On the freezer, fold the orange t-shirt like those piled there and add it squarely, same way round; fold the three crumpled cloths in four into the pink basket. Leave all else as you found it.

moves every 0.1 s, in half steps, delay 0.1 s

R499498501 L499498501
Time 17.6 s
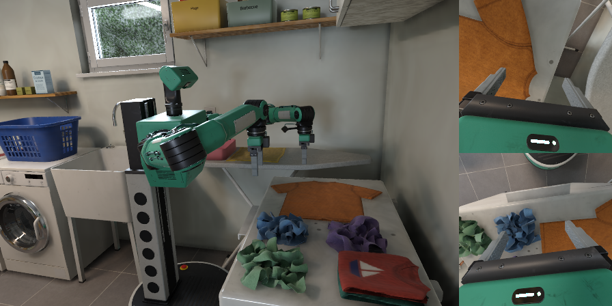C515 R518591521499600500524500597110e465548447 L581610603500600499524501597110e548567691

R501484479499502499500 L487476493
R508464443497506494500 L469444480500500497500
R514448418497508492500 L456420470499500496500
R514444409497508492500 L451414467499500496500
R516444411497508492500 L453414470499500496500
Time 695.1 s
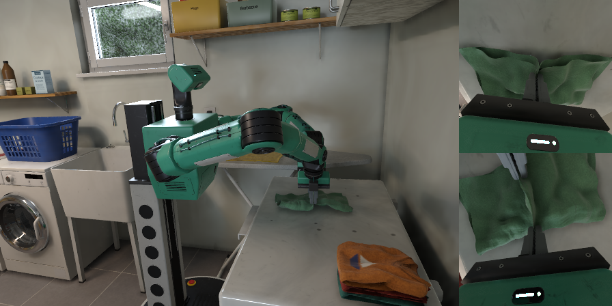C515 R570626525507596527597500475002e515538442 L575627550493597475597500475002e563563655

R493434504 L497434503
R494436503e487472501 L497436503
R494434503 L499436504
R492434506 L497434506
R490434507 L493432507
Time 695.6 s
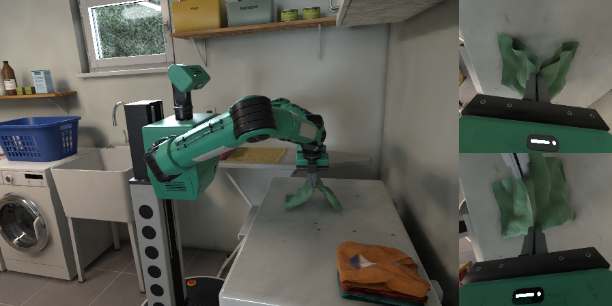C515 R569609526507596527597500475002e511530442 L575610551493597475597500475002e562555657

R490432507 L493430507
R489430508 L492432508e492468503
R489430508 L493432507e492466500
R490436507 L493436507e493474501
R494460506 L493460504e497486497
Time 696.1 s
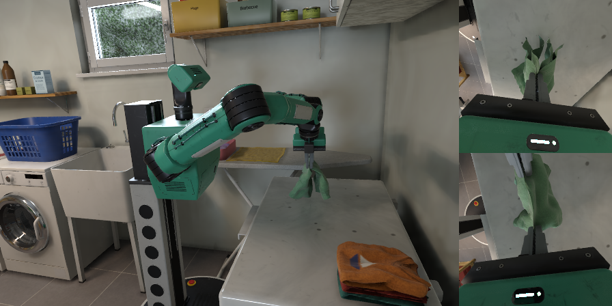C515 R567592528507596527597500475002e506524442 L573592553493597475597500475002e559547658

R497484503
hold
hold
hold
L497498500
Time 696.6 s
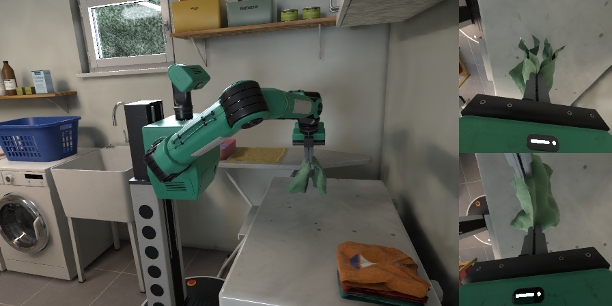C515 R567588529507596527597500475002e505522442 L573589554493597475597501475002e559545659

hold
hold
hold
hold
hold
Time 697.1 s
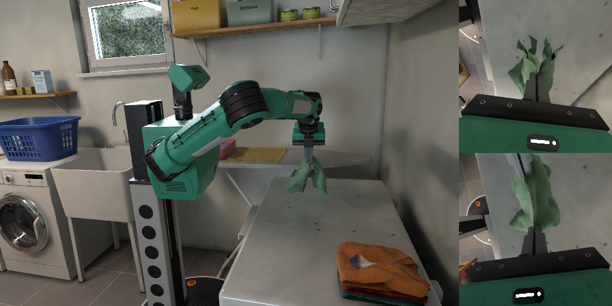C515 R567588529507596527597500475002e505522442 L573589554493597475597501475002e559545659

hold
hold
hold
hold
hold
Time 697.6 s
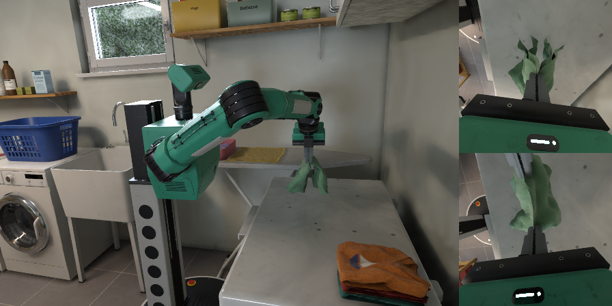C515 R567589529507596527597500475002e505522442 L573589554493597475597501475002e559545659

hold
hold
hold
hold
hold
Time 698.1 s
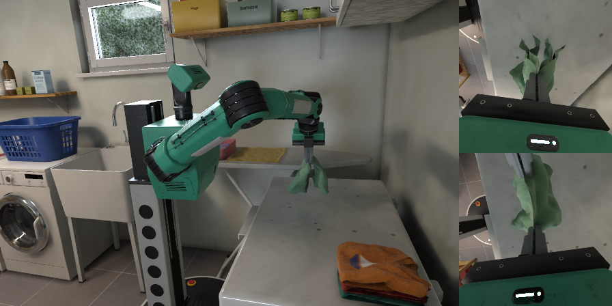C515 R567589529507596527597500475002e505522442 L573589554493597475597501475002e559545659

hold
hold
hold
hold
hold
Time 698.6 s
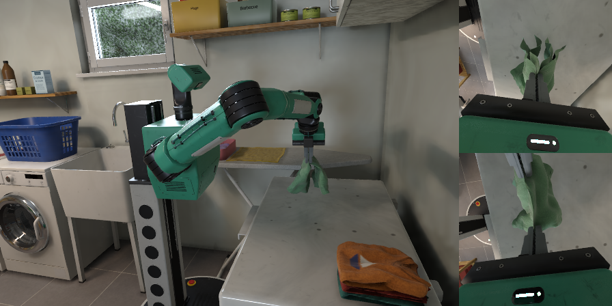C515 R567589529507596527597500475002e505522442 L573589554493597475597501475002e559545659

hold
hold
hold
hold
hold
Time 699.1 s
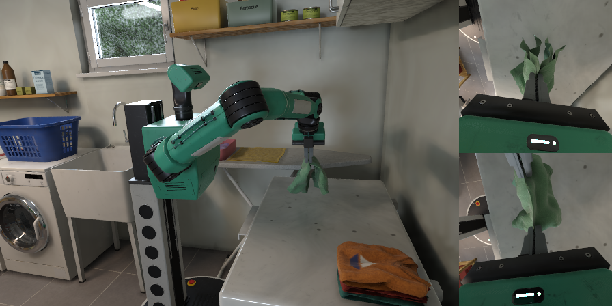C515 R567589529507596527597500475002e505522442 L573589554493597475597501475002e559545659

hold
hold
hold
R492480506 L492480506
R483462511 L483462511
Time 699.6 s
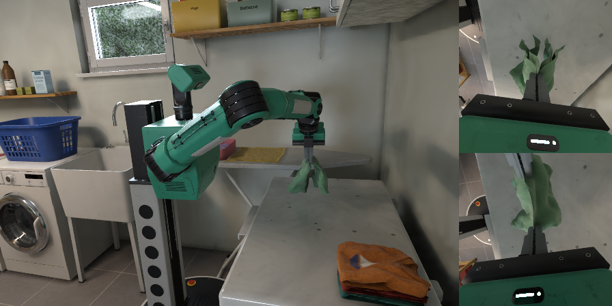C515 R567588529507596527597500475002e505522442 L573589554493597475597501475002e559545659

R479452516e490476510 L479452516
R480454514e490476510 L479452516
R482452513 L483454514
R482454513 L483454514
R480454514 L482454513
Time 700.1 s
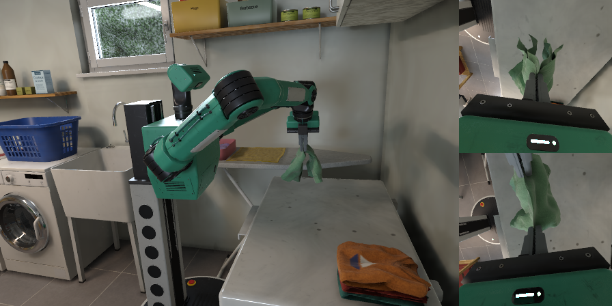C515 R562577532507596527597500475002e502516444 L569577557493597475597500475002e556541661

R482458513 L482456513
R487470510 L487472507e492484503
R494488503 L494488503e496492501
hold
hold
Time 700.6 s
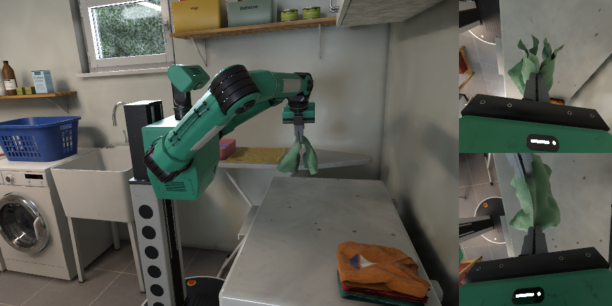C515 R559570535507596527597500475002e500513446 L566570560493597475597500475002e554537663

hold
hold
hold
hold
hold
